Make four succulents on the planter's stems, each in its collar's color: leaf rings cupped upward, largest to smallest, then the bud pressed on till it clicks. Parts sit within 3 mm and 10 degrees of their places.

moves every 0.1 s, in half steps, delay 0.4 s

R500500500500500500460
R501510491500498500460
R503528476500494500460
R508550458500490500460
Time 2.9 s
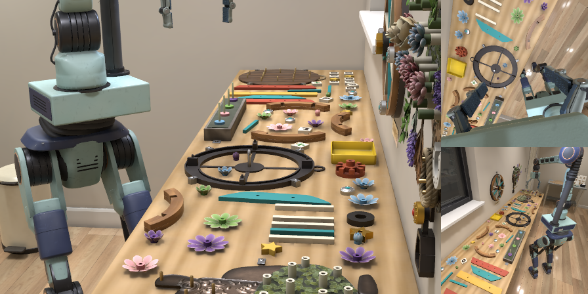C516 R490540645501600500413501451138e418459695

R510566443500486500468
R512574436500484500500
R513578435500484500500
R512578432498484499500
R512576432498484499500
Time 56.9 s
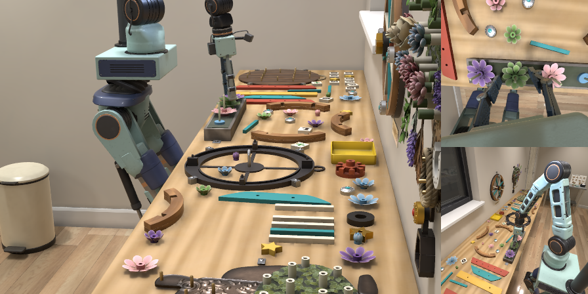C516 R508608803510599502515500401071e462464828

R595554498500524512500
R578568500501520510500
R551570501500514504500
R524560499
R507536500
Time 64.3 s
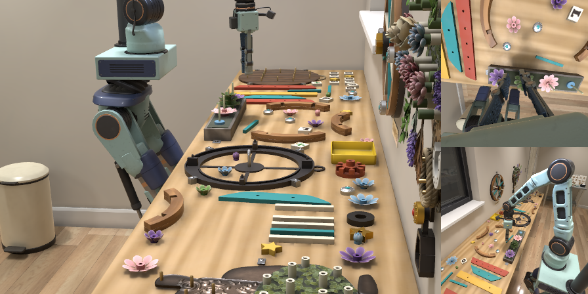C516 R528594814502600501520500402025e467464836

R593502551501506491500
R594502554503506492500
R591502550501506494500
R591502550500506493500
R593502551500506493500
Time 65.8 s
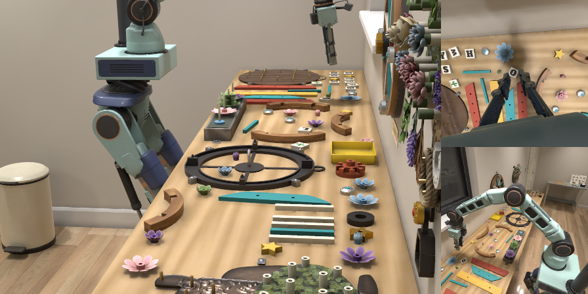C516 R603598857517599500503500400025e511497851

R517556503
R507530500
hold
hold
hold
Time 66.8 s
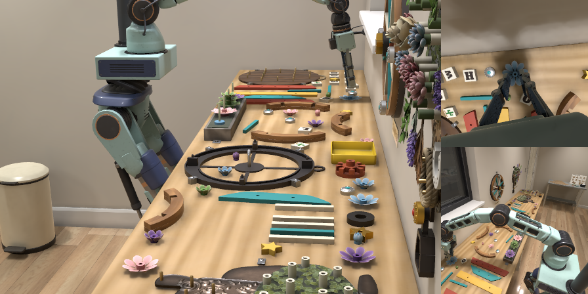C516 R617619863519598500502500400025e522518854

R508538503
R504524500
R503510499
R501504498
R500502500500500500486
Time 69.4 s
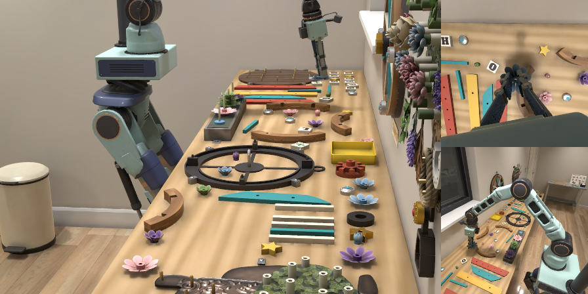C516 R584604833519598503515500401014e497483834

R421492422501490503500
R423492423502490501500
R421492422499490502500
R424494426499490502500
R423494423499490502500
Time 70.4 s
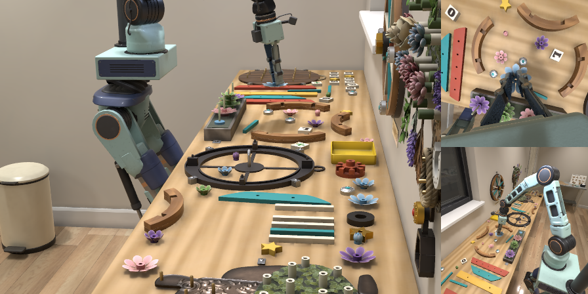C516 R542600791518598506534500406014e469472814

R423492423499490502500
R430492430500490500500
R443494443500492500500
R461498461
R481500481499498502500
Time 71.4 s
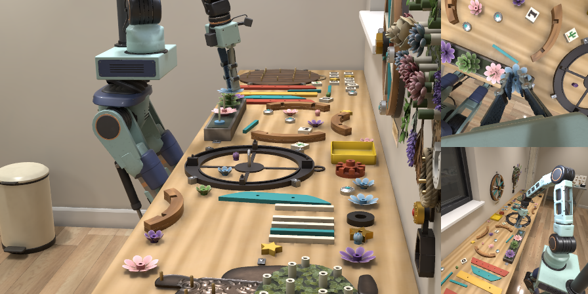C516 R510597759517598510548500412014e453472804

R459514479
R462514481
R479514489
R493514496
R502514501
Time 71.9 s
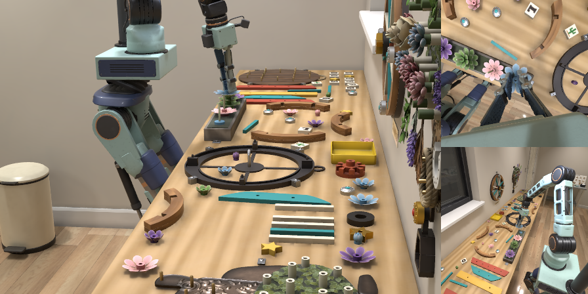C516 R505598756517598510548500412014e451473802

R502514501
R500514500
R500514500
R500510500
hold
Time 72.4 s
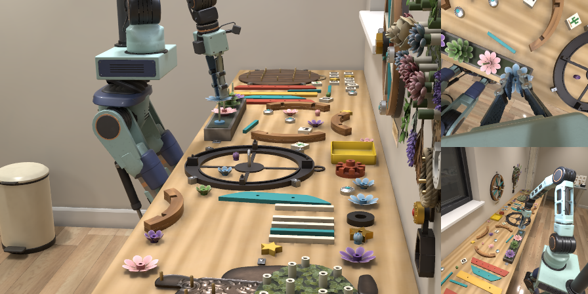C516 R501602754517598510548500412014e451474800

hold
hold
R500524500
R500548500
R500558500
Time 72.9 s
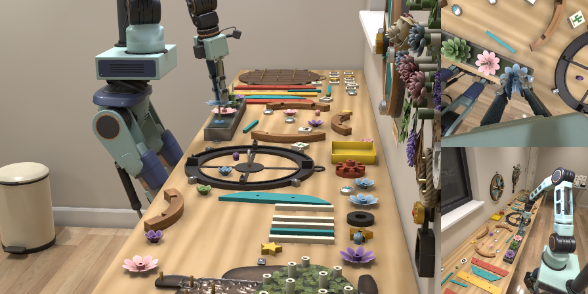C516 R501604754517598509548500412014e451475798

R500548500
R500532500
R500512500498500499511
R500502500
R500500500500500500500
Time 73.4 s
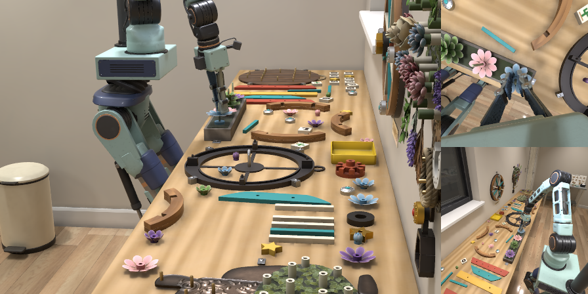C516 R501615754517598510548501412014e453480792

R500500500
hold
hold
R500478500
R500452500
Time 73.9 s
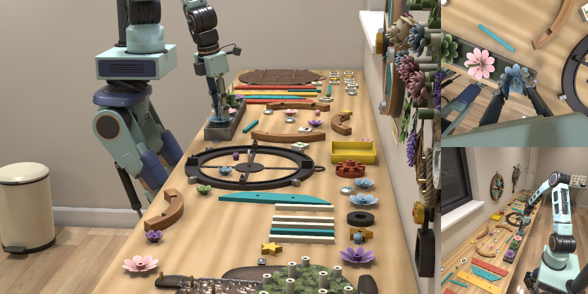C516 R501617754517598509548500412025e453481792

R500426500
R500414500
R500422500
R500442500
R500470500
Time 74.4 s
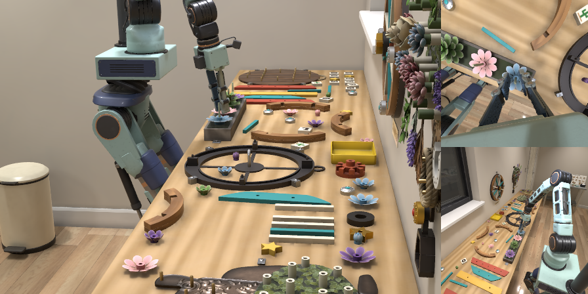C516 R501607754517598509548500412025e451476797

R500490500
hold
hold
hold
B500499500
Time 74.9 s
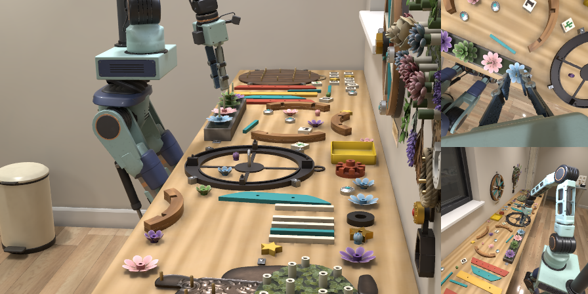C516 R501594754517598509548500412025e449471804

B500497500
B500495500
B500493500
B500492500
B500490500
B500488500
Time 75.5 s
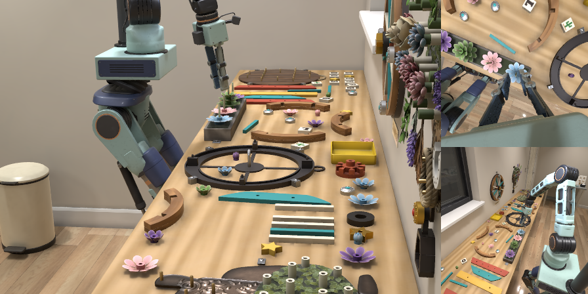C516 R501594753517598509548500412025e449471803

B500486500
B500484500
B500483500
B500481500
B500479500
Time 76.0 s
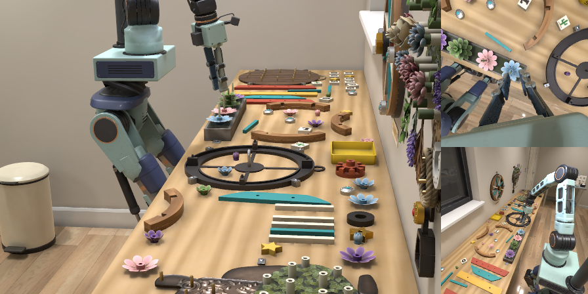C516 R500594747517598509548500412025e448471797

B500477501
B500476501
B500475500
B501473500
B501472500
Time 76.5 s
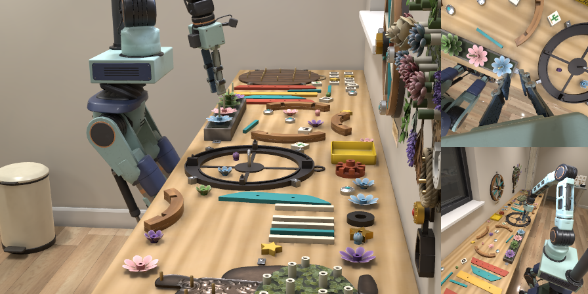C516 R498594736517598509548500412025e446471787

B500471500
B500470500
B500468501
B500467501
B500465500
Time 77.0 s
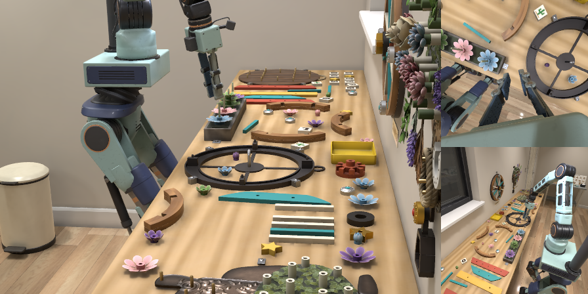C516 R496595722517598509548500412025e444471772

B500464500
B500464500
B500462501
B500462500
B500461500
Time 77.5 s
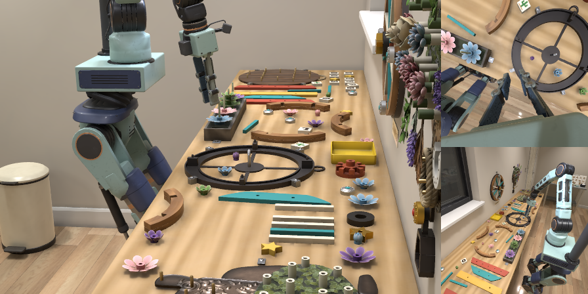C516 R493595704517598509548500412025e441471754

B501461500
B501460501
B500460501
B500460500
B500459500
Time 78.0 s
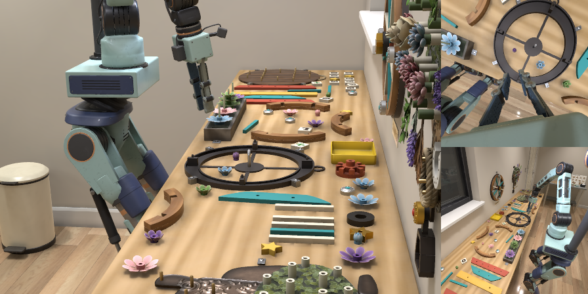C516 R490594684517598509548500413025e438471733

B500459500
B500459501
B500458501
B500459500
B500458500
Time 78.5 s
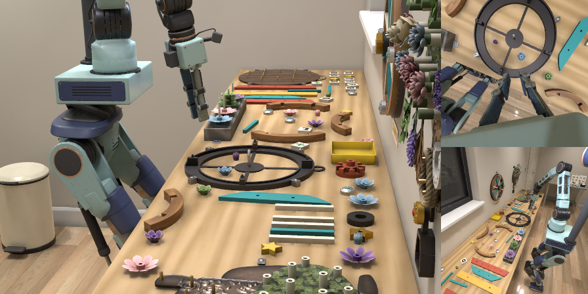C516 R487594662517598509549500413025e435471712

B501460500
B501460501
B500460501
B500461500
B500461500
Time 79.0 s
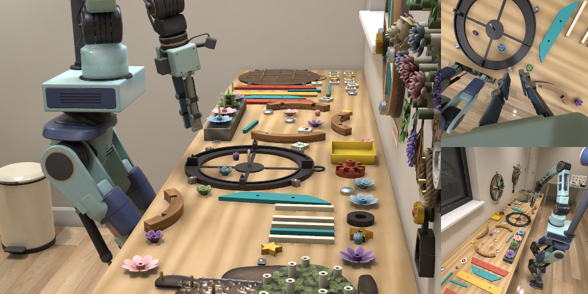C516 R483594640517598509549500413025e431471690

B500462500
B500463501
B500464501
B500464500
B500465500
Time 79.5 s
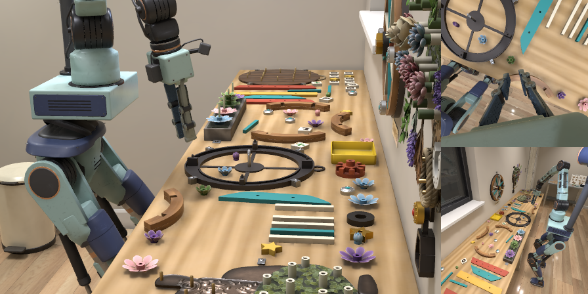C516 R480594619517598509549500413025e428471669

B500466500
B500468500
B500470500
B501470501
B501472501
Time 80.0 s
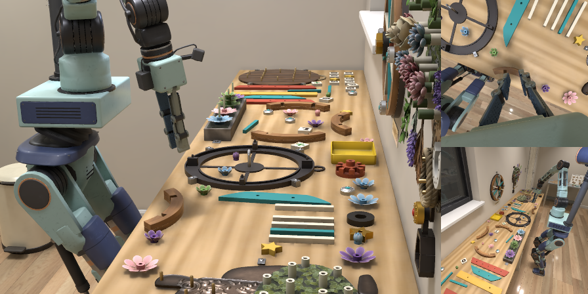C516 R477594600517598509549500413025e425471650

B500473500
B500475500
B500477500
B500478500
B500480500
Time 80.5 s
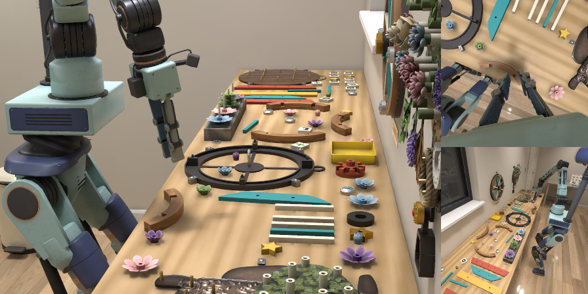C516 R475595585517598510549500413025e423471634

B500481500
B500482500
B500484500
B500486501
B500489501
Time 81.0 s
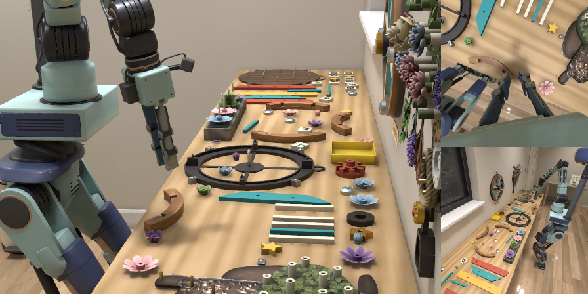C516 R473594573517598510549500413025e421471623

B500490500
B500492500
B500494500
B500496500
B500497500
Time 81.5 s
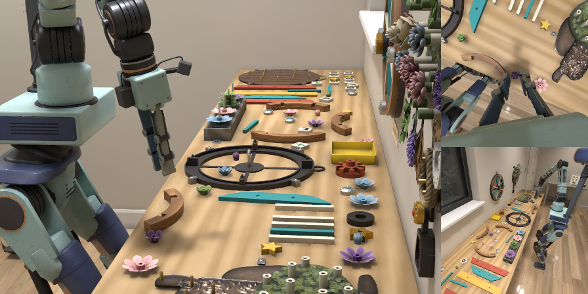C516 R472594566517598510549500413025e420471616

hold
hold
hold
R492514479497494505540
R482528453494486510540
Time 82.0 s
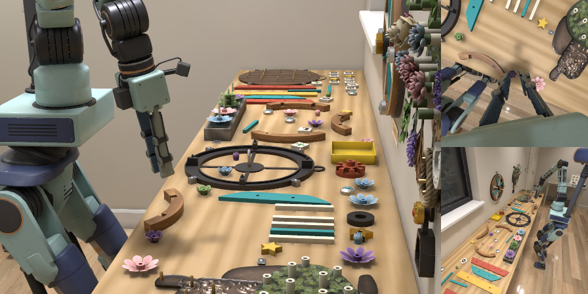C516 R472594564517598510549500413025e420471614

R475544430491478514540
R468556419488476516535
R470568420488478516500
R474576429490482512500
R481574451491490506500
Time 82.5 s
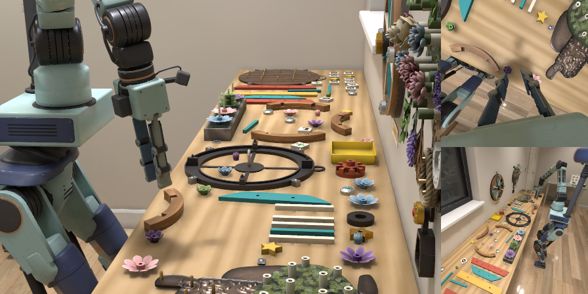C516 R469600555510599507557500418049e422476607

R490560475494496501500
R496534491
R499512497
hold
hold
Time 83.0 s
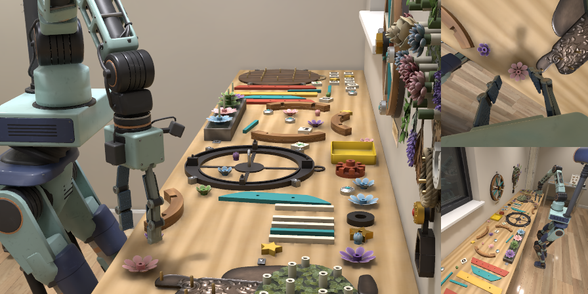C516 R463618540500600501568500427071e428489594

hold
hold
R503518495500502500500
R506538490500506500500
R505546492
R503538495
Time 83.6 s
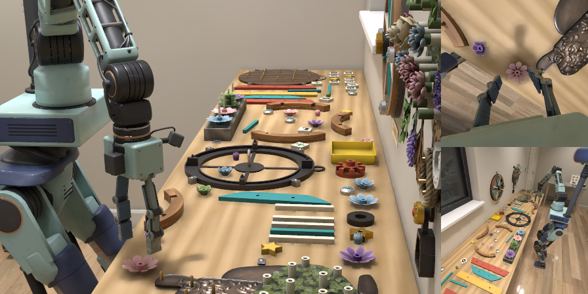C516 R463620540500600500568500427071e428489594

R501522498
R500512500
hold
hold
R500500500500500500487
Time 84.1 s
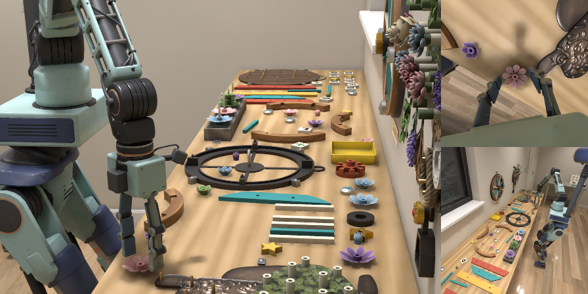C516 R464629538500600500566500425071e431496589

hold
hold
hold
hold
hold
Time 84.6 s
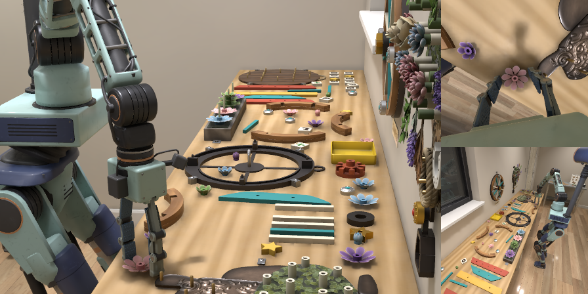C516 R464630538500600500566500425065e431496589

R500474500
R499446502
R501418513
R505410529
R513422558502502501500
R518448584502504501500
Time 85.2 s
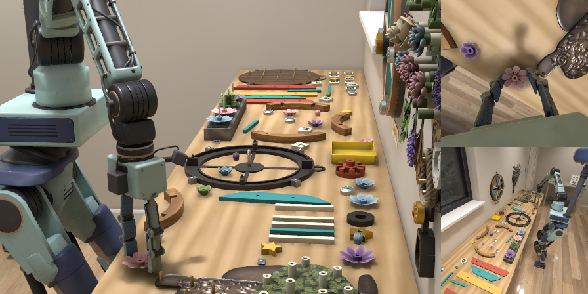C516 R464624538500600500566500425060e429493591

R522472601502506501500
R522486608502506501500
R523494606500506500500
R523496606500508500500
R522496611502508501500
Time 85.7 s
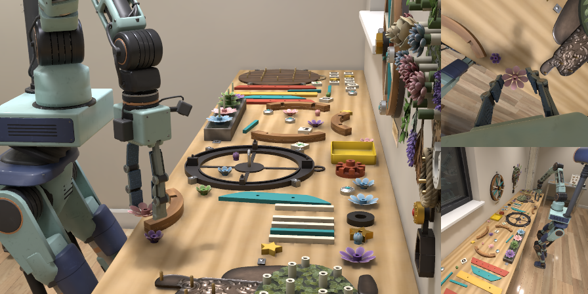C516 R467607556500600500564500423060e428477607

R524496609502506501500
R524496609503506499500
R524496609503506499500
R523494606502506501500
R523494606502508501500
